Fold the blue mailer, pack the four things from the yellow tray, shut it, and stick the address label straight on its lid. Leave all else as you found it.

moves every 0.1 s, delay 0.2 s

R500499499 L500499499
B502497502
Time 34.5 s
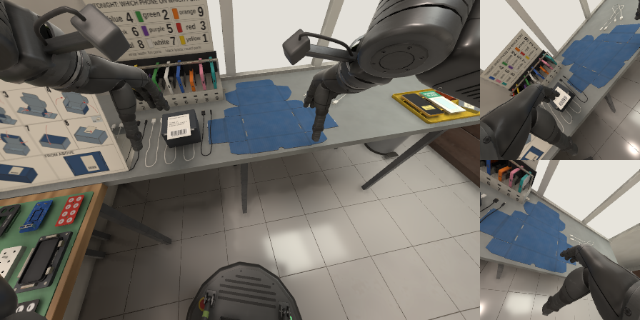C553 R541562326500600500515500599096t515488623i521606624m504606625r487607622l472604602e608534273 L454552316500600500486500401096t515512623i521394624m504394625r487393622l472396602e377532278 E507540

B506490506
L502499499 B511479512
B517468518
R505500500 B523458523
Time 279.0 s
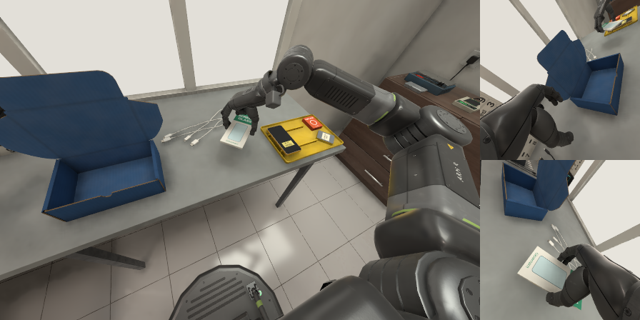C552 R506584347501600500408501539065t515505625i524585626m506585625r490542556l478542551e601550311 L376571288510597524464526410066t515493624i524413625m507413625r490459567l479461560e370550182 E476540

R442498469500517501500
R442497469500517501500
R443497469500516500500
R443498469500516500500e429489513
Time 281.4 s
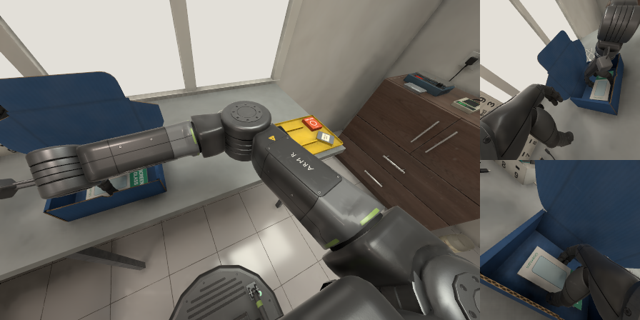C552 R423608311500600500462500592065t515505625i524585626m506585625r490542556l478542551e509555314 L377571289510597524464526410066t515493624i524413625m507413625r490459567l479461560e370550182 E476540

Rt500506500i500498500m500497500
Rt501500500i499500500m500500499r501500500
Rt501499500i500501500m500501500
Rt500499500i500502500m500502500
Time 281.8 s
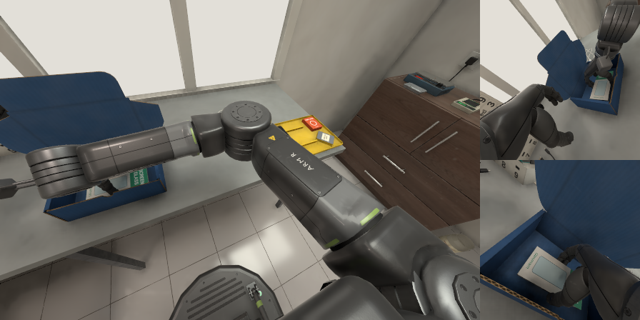C552 R423608311500600500462500592066t514505625i524585626m507585625r490543556l478542551e509555314 L377571289510597524464526410066t515493624i524413625m507413625r490459567l479461560e370550182 E476540

Rt500499500i500503500m500502500
Rt500498500i500503500m500503500
Rt500493500i500510500m500511500r500498504l501498502
Rt500494500i500511499m500512500l501498503
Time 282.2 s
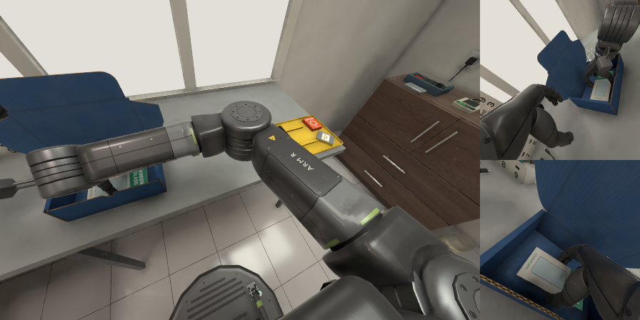C552 R423608311500600500462500592070t515502624i524587626m507587625r491543556l478542551e509555314 L377571289510597524464526410066t515493624i524413625m507413625r490459567l479461560e370550182 E476540

Rt500498500i500507499m500511500r500497504l500498506
Ri500501500m499507500r499499505
Rt500501500i500498500l500499503
R501498499m500501500r500501503l501500502
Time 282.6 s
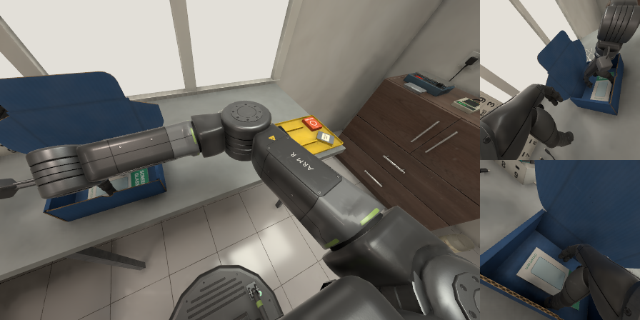C552 R423608311500600500462500592086t515497624i524598625m507599625r491540560l478539556e509555314 L377571289510597524464526410066t515493624i524413625m507413625r490459567l479461560e370550182 E476540

R501490499i500499500m500499500r500500502l501500502
R501477499m500498500r500500502
R502462500m500496500r500500502l500500501
R503450501m500496500
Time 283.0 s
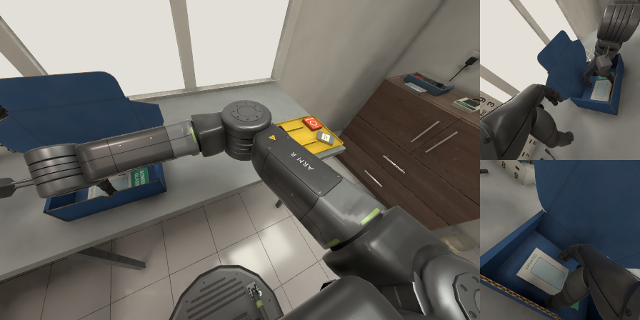C552 R423606311500600499462500592085t515498624i524596625m506600625r490540564l479539559e509555313 L377571289510597524464526410066t515493624i524413625m507413625r490459567l479461560e370550182 E476540

R513448504500497500500e510467506
R528456509500493500500e528469515
R545470515500489500500e547479524
R556482520500486500500
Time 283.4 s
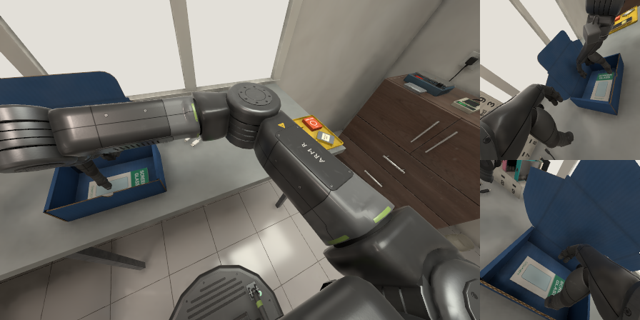C552 R426589312500600500460500592083t515498624i524596625m506596625r490540566l479539559e510547314 L377571288510597524464526410066t515493624i524413625m507413625r490459567l479461560e371550182 E476540

R561492523500484500500
R562496525500482500500
R561498526500481500500e577508514
R560499528500481499500e577508507
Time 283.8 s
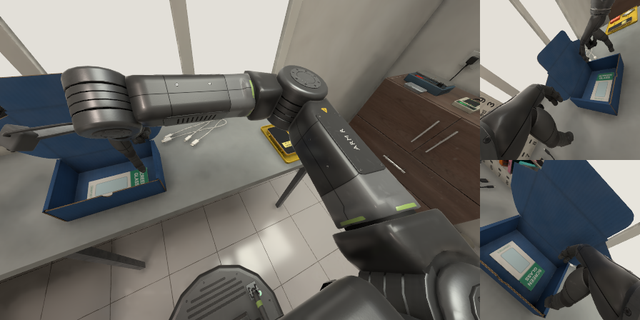C552 R446583319500600500444500583083t515498624i524596625m506596625r490540566l479539559e531542323 L377571288510597524464526410066t515493624i524413625m507413625r490459567l479461560e370550182 E476540

R559500529500481499500e576509500
R559501530500480500500e574510493
R559501530500480500500
R559501531500480500500
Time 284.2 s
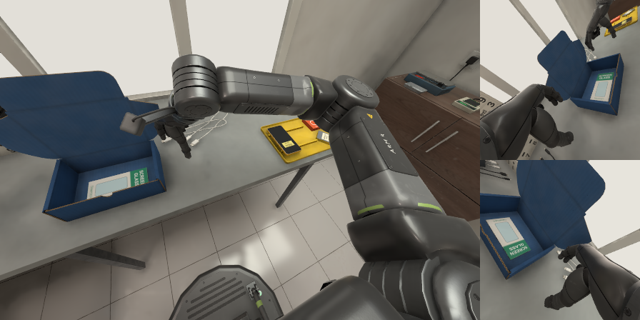C552 R467583329500600500425500566083t515498624i524596625m506596625r490540566l479539559e560545326 L377571288510597524464526410066t515493624i524413625m507413625r490459567l479461560e370550182 E476540

R559500531500480500500
R559500531500480500500
R560501528500479500500
R561502526500479499500
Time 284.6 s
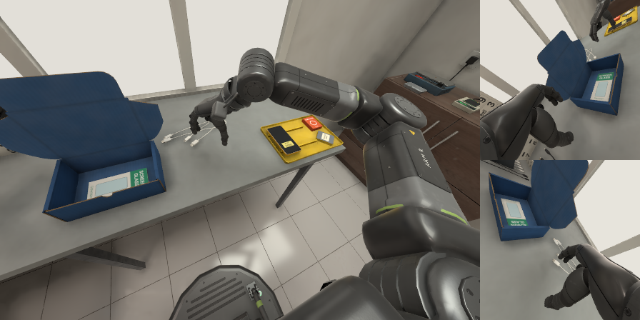C552 R489584340500600500411500545083t515498624i524596625m506596625r490540566l479539559e585549320 L376571288510597524464526410066t515493624i524413625m507413625r490459567l479461560e370550182 E476540

R562503523500479499500
R562503520500479500500e530503479
R563505518500478500500e525502481
R564505517500478500500e520501484
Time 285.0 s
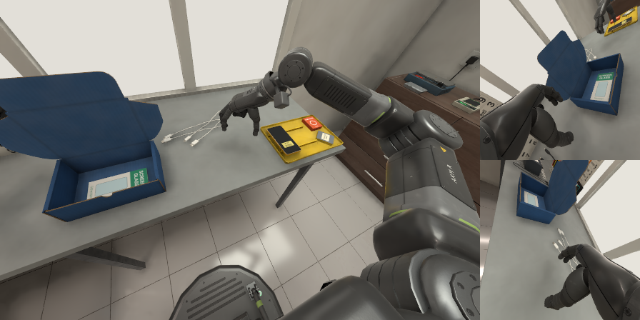C552 R512585349500600500402500520083t515498624i524596625m506596625r490540566l479539559e601552311 L376571288510597524464526410066t515493624i524413625m507413625r490459567l479461560e370550182 E476540

R563506517500478500500
R561509518501478500500
R555516518501477499500
R546525517501477499500
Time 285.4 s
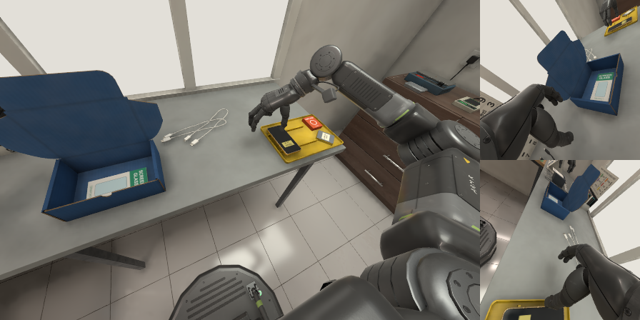C552 R535587355499600499400499493083t515498624i524596625m506596625r490540566l479539559e609553304 L376570288510597524464526410066t515493624i524413625m507413625r490459567l479461560e370550182 E476540

R534529515500480499500
R523526512500484499500
R513517507500490499500
hold
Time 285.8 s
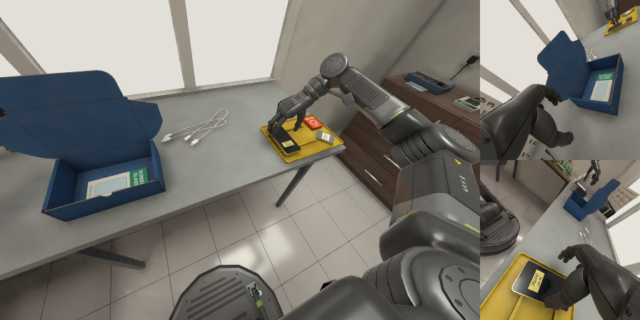C552 R552596361500600500406500466083t515498624i524596625m506596625r490540566l479539559e608556304 L376570288510597524464526410066t515493624i524413625m507413625r490459567l479461560e370550182 E476540

hold
R500499499
hold
R500501500
R501509500
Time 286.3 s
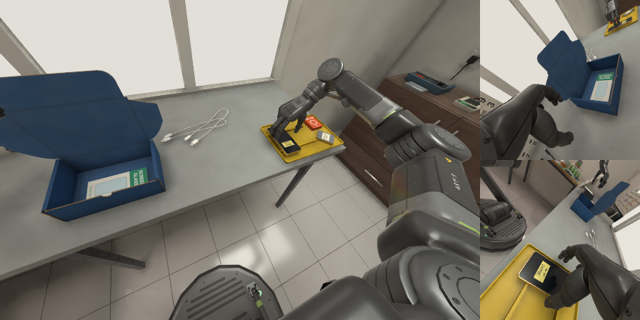C552 R554599362500600500408500460083t515498624i524596625m506596625r490540566l479539559e606557306 L376570288510597524464526410066t515493624i524413625m507413625r490459567l479461560e370550182 E476540

R502517499500499500500
R503516499
R502509500
R505502501
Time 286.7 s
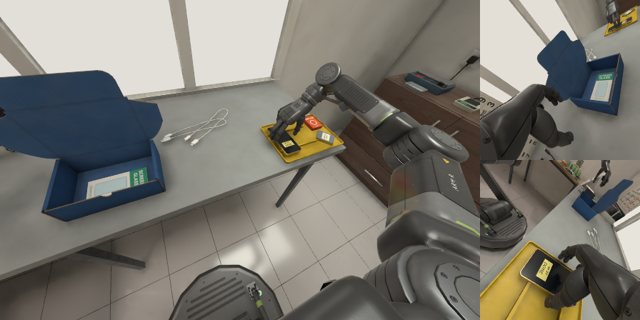C552 R554603362501600500408500460083t515498624i524596625m506596625r490540566l479539559e606558306 L376570288510597524464526410066t515493624i524413625m507413625r490459567l479461560e370550182 E476540

R508500503e500497500
R508501502
R505502501
R501502500
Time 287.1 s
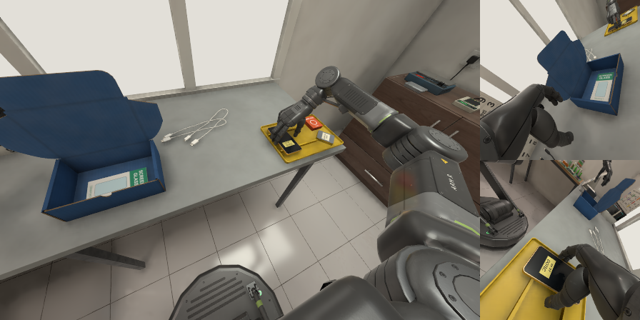C552 R556605363500600500409500460084t515498624i524596625m506596625r490540566l479539559e606558306 L376570288510597524464526410066t515493624i524413625m507413625r490459567l479461560e370550182 E476540

hold
hold
hold
hold
hold
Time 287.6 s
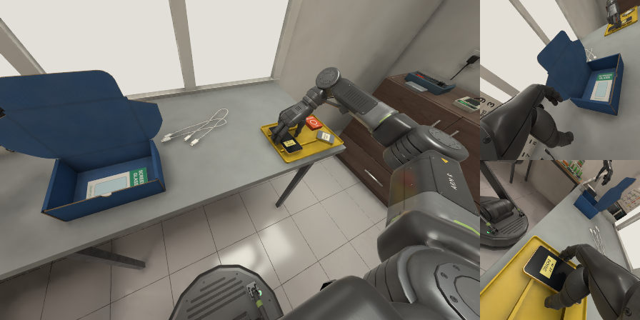C552 R557606363501600500409500460083t515498624i524596625m506596625r490540566l479539559e606558306 L376570288510597524464526410066t515493624i524413625m507413625r490459567l479461560e370550182 E476540

hold
R500498499
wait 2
Rt500504500i500494500m500494500
hold
Rt500504500i500498500
Rt500504500i500502500m500495500
Rt500504500m500495500
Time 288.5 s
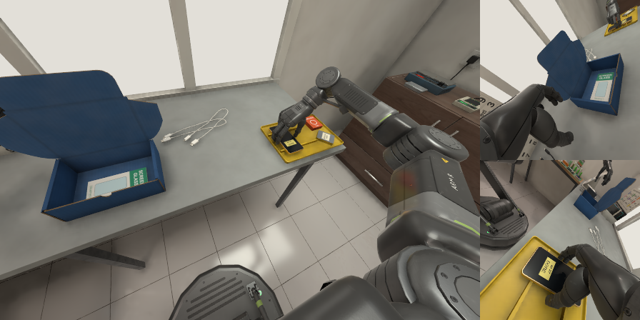C552 R557605363501600500409500460075t515501625i524591625m506591625r490540566l479539559e606558306 L376570288510597524464526410066t515493624i524413625m507413625r490459567l479461560e370550182 E476540

Rt500504500m501500500
Rt500501500i500498500m500499500
Rt500507500i500495500m500496500r500500499l500500499
Rt500513500i499492501m500492500r500500497l501500497
Rt501517500i499492501m500490499
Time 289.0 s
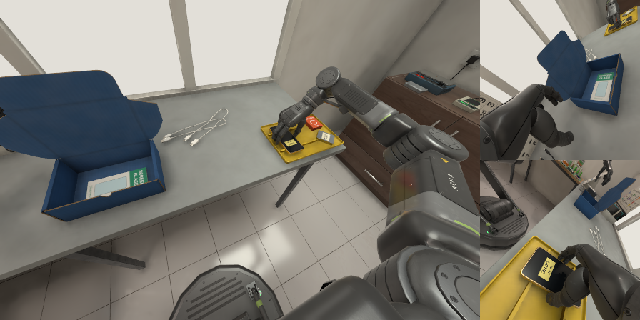C552 R557605363501600500409500460072t515504624i524592625m506590625r490540566l479539559e606558306 L376570288510597524464526410066t515493624i524413625m507413625r490459567l479461560e370550182 E476540

R501494499r500500497
R501486499t501517499i500492500m500489499r500500497l501500497
R500474499t500517499
R500464499r500500497
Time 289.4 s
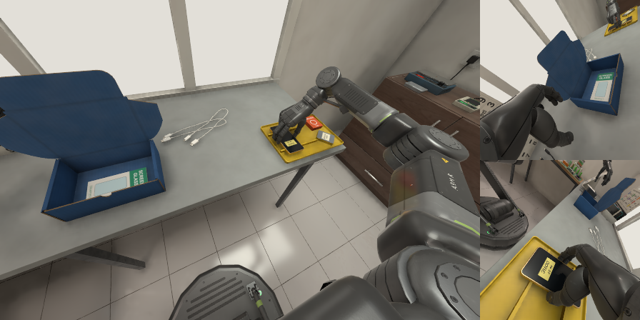C552 R557605363501600500409500460068t515506625i523589626m506589625r490540563l479539557e606558306 L376570288510597524464526410066t515493624i524413625m507413625r490459567l479461560e370550182 E476540

R500466499r500500497l500500498
R500478499
hold
Rr499501498l500501499
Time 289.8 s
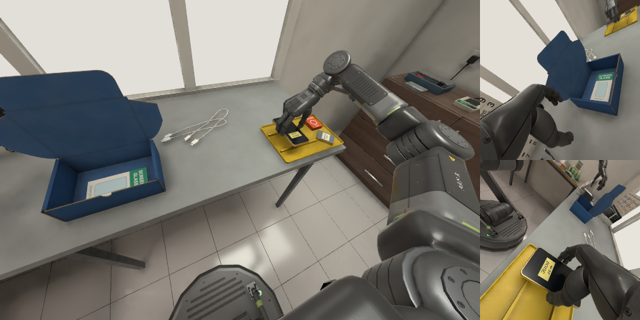C552 R557593363500600500409500460067t515506625i524588626m506588625r491540559l479539553e606555306 L377570288510597524464526410066t515493624i524413625m507413625r490459567l479461560e370550182 E476540

hold
R498497498500502500500
R484489491500508500500r500501499l500501499
R468481483500516500500
R452479478501521501500e510492492
